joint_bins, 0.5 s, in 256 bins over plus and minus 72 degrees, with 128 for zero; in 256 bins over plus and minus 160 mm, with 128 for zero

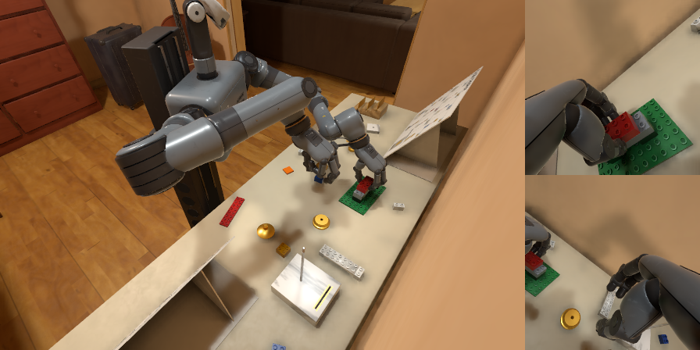R joints 115 95 -91 132 -98 84 -96, 438 -194 984, 1 0 -100, 91 -40 1, 44, tips 17 17 123, 26 77 124, 6 77 125, -13 40 66. L joints 53 32 -56 105 35 -73 47, 592 -47 824, 3 -2 -100, -89 46 -4, 27, tips 16 -23 123, 25 -66 124, 6 -66 124, -14 -42 57. Torso joints 519. Base. Camera 469 -741 1512, -24 67 -70, 96 28 -6

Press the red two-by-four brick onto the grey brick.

128 128 128 128 128 128 128 117 128 128 128 128 128 128 128 128 128 128 128 128 132 127 132 132 129 117 134 110 127 138 129 129 119 129 128 119 129 128 128 130 128 128 128 128
